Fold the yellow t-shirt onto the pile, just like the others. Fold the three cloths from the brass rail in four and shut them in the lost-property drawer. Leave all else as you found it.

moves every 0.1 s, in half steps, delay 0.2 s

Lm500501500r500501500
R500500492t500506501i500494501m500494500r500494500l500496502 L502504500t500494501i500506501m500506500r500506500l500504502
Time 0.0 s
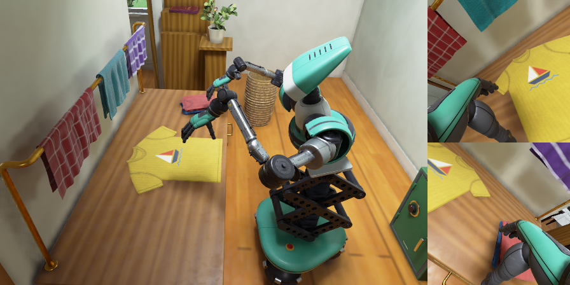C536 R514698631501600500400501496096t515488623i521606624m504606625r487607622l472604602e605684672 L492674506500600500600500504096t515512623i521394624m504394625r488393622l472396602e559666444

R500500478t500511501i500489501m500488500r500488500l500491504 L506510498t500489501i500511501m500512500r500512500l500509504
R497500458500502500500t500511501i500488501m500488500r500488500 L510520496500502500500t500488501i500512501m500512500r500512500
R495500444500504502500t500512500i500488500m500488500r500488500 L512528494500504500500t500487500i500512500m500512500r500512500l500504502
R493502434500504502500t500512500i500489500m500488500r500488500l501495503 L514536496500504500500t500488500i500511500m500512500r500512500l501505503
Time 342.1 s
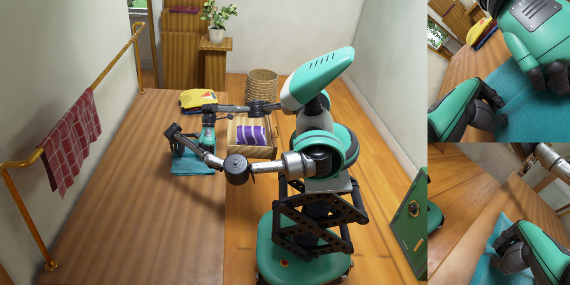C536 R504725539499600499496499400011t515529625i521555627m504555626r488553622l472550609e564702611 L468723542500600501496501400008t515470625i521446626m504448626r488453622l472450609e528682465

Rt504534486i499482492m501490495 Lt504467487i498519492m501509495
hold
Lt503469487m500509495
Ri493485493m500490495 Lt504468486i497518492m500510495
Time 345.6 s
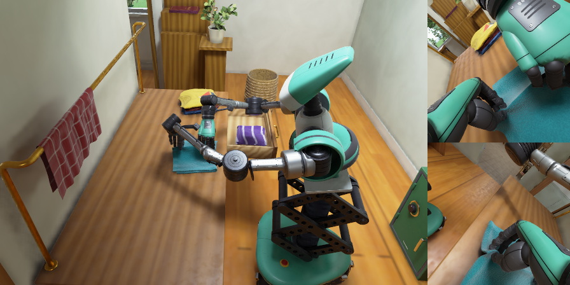C536 R503714539500600500496500400001t515536625i528550625m504553627r487548623l473549609e561697611 L468712541500600500496500400001t515466624i522450626m504449626r488453622l472451609e527677465

R502454500 L500454500
R502448500 L500446500
R502444500 L500444500
R502442500 L500442500e500464508
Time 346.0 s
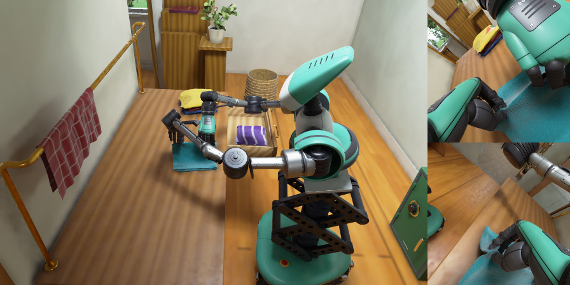C536 R503706539500600500496500400001t515536625i528550625m504553627r487548623l473549609e558693610 L468704541500600500496500400001t515466624i523450626m504449626r488453622l472451609e526673466

R502440500 L498442500
R502444500 L498442500
R502450500e490468496 L500448500
R502460500 L500458500
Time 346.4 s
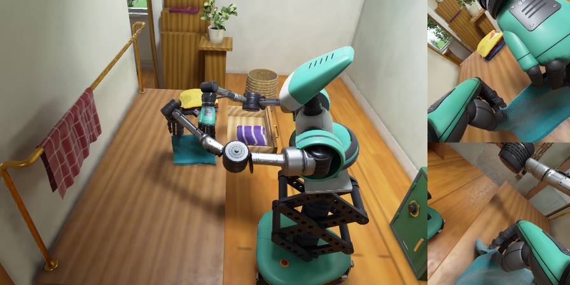C536 R504694539500600500496500400001t515536625i528550625m504553627r487548623l473549609e556687608 L468693541500600500496500400001t515466624i523450626m504449626r488453622l472451609e526666469

R502470500 L500470498
R502484498 L500484500
hold
hold
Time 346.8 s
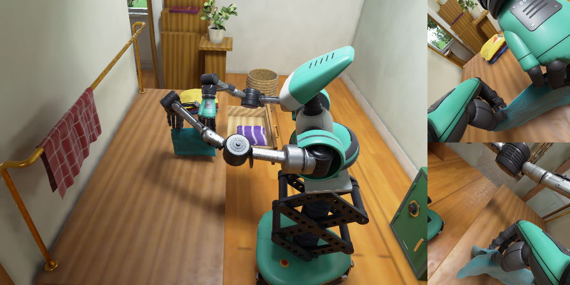C536 R504687539500600500496500400001t515536625i528550625m504553627r487548623l473549609e554683607 L468685541500600500496500400001t515466624i523450626m504449626r488453622l472451609e527663470

hold
B498498497
B494492489
B487483477
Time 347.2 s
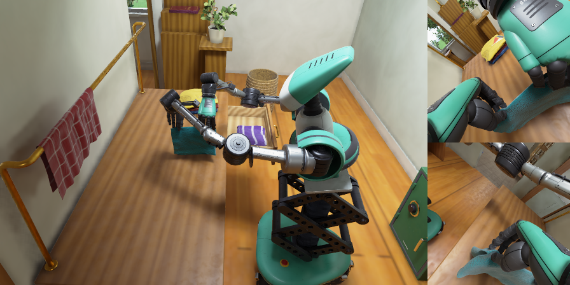C536 R504686539500600500496500400001t515536625i528550625m504553627r487548623l473549609e555683608 L468685541500600500496500400001t515466624i523450626m504449626r488453622l472451609e527663471

B481474465
L506496508 B474466455
Lm501510495 B470460447
B466457442
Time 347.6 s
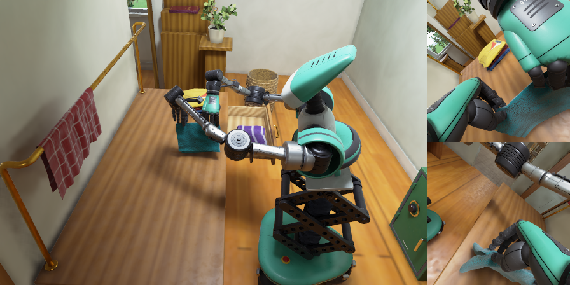C536 R512686554500600501489501401001t514536624i528550625m504554627r487548623l473549609e572683622 L477685559501600500489500401001t516466624i523449626m504449626r488453622l472451609e532663488

R504498502 B465456439
B465456439
B467458442
B471462448
